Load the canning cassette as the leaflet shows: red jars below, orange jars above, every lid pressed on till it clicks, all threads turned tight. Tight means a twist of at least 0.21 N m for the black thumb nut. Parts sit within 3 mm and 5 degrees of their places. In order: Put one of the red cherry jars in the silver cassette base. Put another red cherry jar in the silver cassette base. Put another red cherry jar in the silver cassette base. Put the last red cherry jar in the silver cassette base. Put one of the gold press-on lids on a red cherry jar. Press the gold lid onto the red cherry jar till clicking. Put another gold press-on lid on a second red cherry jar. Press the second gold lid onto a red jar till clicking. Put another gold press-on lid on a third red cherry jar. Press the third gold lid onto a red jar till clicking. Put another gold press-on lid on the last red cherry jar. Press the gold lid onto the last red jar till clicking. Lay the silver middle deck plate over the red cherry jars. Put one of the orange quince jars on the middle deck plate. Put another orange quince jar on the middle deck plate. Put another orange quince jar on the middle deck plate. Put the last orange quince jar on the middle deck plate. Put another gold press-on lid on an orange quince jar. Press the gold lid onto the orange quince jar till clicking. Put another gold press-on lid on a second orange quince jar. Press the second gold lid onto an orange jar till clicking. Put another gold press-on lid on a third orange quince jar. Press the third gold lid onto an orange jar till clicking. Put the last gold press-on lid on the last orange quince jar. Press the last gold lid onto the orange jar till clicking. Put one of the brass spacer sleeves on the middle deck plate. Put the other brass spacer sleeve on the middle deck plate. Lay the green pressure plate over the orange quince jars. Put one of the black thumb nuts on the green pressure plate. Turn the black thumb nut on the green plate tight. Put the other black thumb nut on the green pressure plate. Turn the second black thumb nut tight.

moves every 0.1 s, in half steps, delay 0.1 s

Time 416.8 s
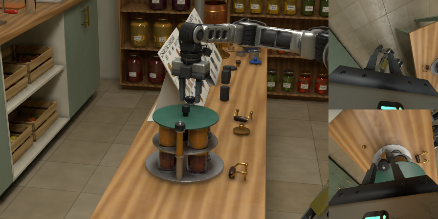C521 R523650659500600500589500455041e572607709 L600628503500600500431500572030e661604480

R500500500500442500500
R500500500500414500500
R501500498500398500500e502494504
R501500498500392500500
R500500500500392500500
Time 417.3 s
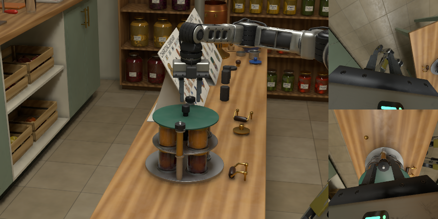C521 R523650659500600500598500520041e573607710 L600628503500600500431500572030e661604480

R500502500500392500500
R500500500500390500500
R500500500500390500500e502496504
R500500500500390500500
R499500502500392500500
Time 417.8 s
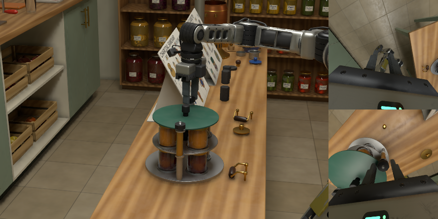C521 R523650659500600500536500593041e573607710 L600628503500600500431500572030e661604480

R500500500500392500500
R500500500500390500500
R500500500500390500500e498494499
R500500500500392500500
R500498500500392500500
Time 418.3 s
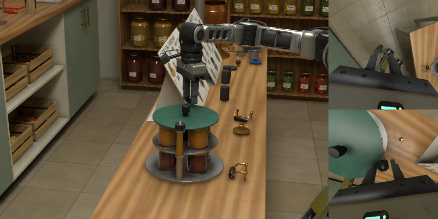C521 R523650659500600500441500581041e573607710 L600628503500600500431500572030e661604480

R500500500500390500500
R498500499500390500500
R500500500500390500500e498496499
R500500500500390500500
R500500500500392500500
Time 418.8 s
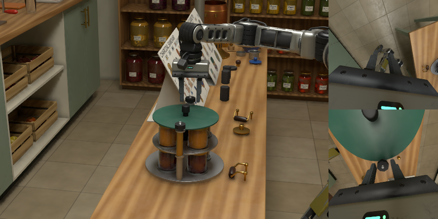C521 R523650659500600500400500493041e573607710 L600628503500600500431500572030e661604480

R500500500500392500500
R500500500499390502500e501494503
R500500500499390502500
R500500500500392500500
R500502500500392500500
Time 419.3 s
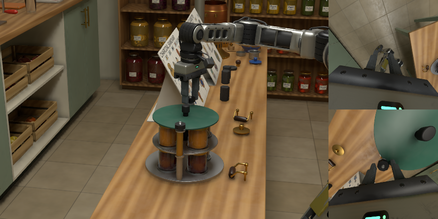C521 R523650659500600500452500412041e572606710 L601628503500600500431500572030e661604480

R500500500500396500500
R500500500500402500500
R500500500500426500500
R500500500500464500500
hold
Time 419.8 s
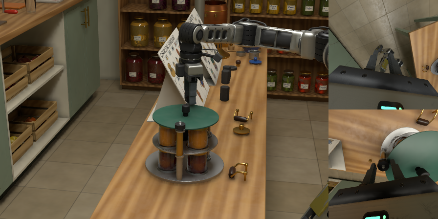C521 R523650659500600500531500405041e572607709 L600628503500600500431500572030e661604480

hold
R500500500500502500460
hold
hold
hold
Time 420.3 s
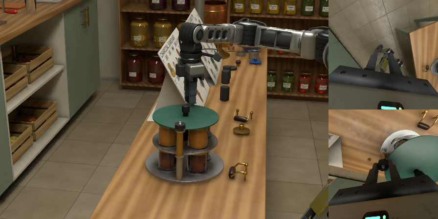C521 R523650659500600500532500405029e572607709 L600628503500600500431500572030e661604480

R499500502500506500500
R499500502500538500500e501492503
R499500502500574500500
R499500502500596500500
R500500500500606500500
